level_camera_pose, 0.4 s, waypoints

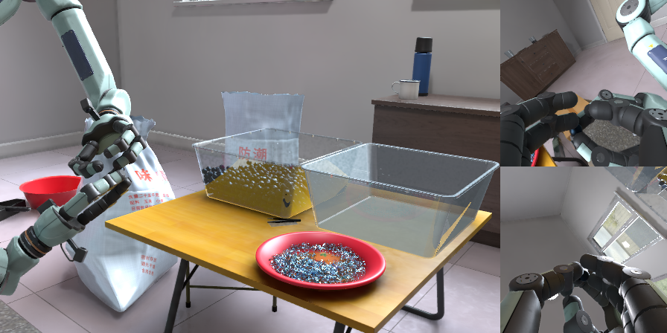R -256 271 924, 77 -59 24, -3 34 94, 0, tips 0 -12 176, 15 4 176, -15 16 179. L -273 239 913, 21 26 -94, -89 45 -7, 13, tips 0 18 159, 15 -17 160, -15 -18 160. Camera 442, 0 25 97, 100 -1 0
R436568481577441524497534594000t500500500i500500500m500500500 L432560478521526406411545493013t500500500i500500500m500500500

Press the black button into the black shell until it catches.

R436567481577441524497534594000t500506497i500497498m500485494 L432561478521526406411545493012i500501500m500503499
